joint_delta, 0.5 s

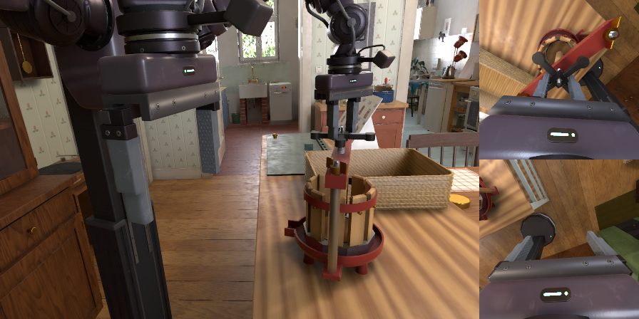R joints -17 122 15 122 -69 23 135, 392 -350 337, 0 0 -100, 0 -100 0, 110. L joints 116 17 -120 93 -66 23 -58, 505 68 294, 0 0 -100, -67 -74 0, 36. Torso joints 919. Base. Camera 565 -575 447, -41 86 -31, 91 41 -6

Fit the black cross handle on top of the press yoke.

R501500500501499500500500 L498500499501501498502516 B500500500
